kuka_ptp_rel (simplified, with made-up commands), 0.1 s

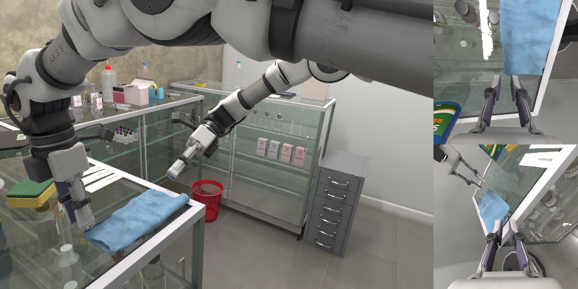R joints 99 -10 47 73 -65 109, 707 47 1041, 0 87 -50, 63 -39 -67, 13. L joints 109 5 49 3 -67 89, 702 286 1045, -12 -9 -99, -99 -9 12, 20. Torso joints 789. Camera 275 469 1346, 55 -75 -36, -79 -61 5

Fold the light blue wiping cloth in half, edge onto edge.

R: PTP_REL {A1 0.92, A2 0.87, A3 1.32, A4 -0.40, A5 -0.37, A6 -4.36}
R: GRIP(23.8)
L: PTP_REL {A1 1.87, A2 -0.58, A3 3.05, A4 -0.26, A5 2.06, A6 0.38}
